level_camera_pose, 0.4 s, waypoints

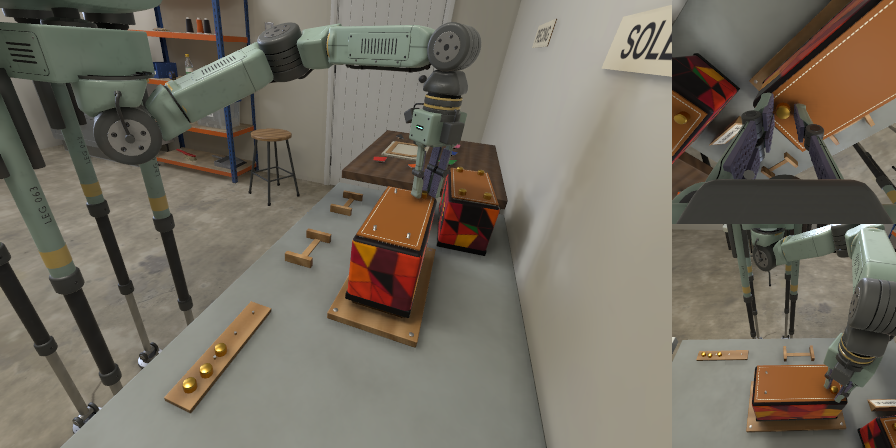R 192 239 589, 0 100 0, -88 0 -47, 24. Base. Camera 1209, 3 49 87, 100 -6 0
R548560397500600500412500453024 B500500500

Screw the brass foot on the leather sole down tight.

R548560397500600500400500509012
